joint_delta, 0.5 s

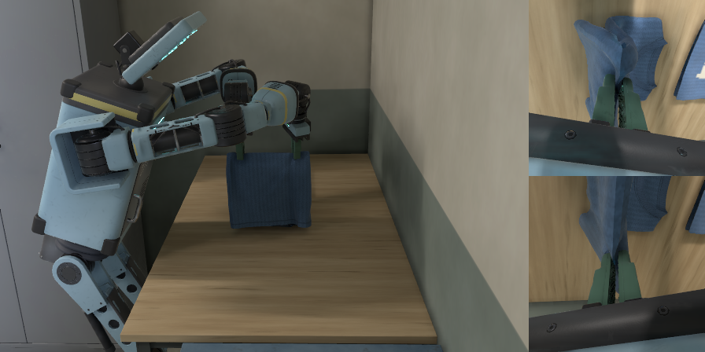R joints 118 -8 -89 50 103 -85 -143, 553 112 267, 0 21 -98, -37 91 19, 6. L joints 125 27 -92 117 104 -99 82, 377 108 269, 0 19 -98, 14 97 19, 7. Torso joints 458. Base. Camera 529 -1630 831, -4 94 -34, 100 3 -3

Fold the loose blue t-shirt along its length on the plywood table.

R489536497553490515514497 L486479495489491507488498 B500500500
